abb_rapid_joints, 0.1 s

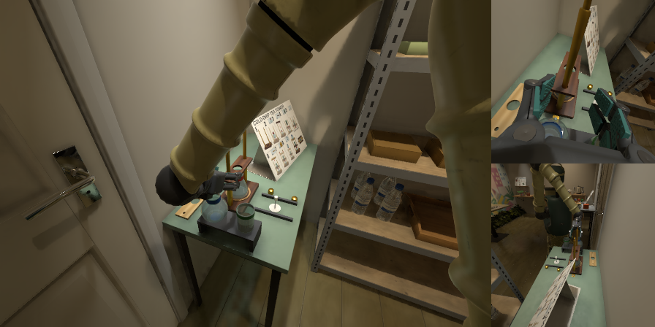R joints 150 -3 46 126 81 69 142, 640 34 898, 77 -36 -52, -43 -90 -1, 71. Torso joints 405. Head -3 33. Camera 139 -5 1274, 84 -4 -54, -5 -100 0
MoveAbsJ [150.5,-3.1,46.5,125.8,80.7,68.7,142.1], vmax, fine, tool0;
g_MoveTo 71.0;
Set_torso [404.6];
Set_head [-3.0,33.0];

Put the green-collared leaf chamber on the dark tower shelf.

MoveAbsJ [153.9,-2.1,49.3,131.3,84.9,69.8,144.0], vmax, fine, tool0;
g_MoveTo 78.2;
